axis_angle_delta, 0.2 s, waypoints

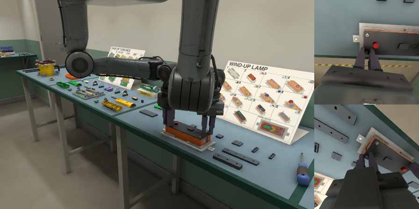R 337 -101 858, 0 0 -100, -67 74 0, 16. L 287 57 858, -1 0 -100, -14 -99 0, 16. Base. Camera -362 -514 1245, 67 66 -34, 70 -71 0

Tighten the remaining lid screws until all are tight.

right position: 0.0 0.1 0.0; rotation: 0.00 0.00 1.00 15.5; gripper: 0.0
left position: 0.1 0.1 0.0; rotation: 0.01 -0.03 1.00 15.5; gripper: 0.0
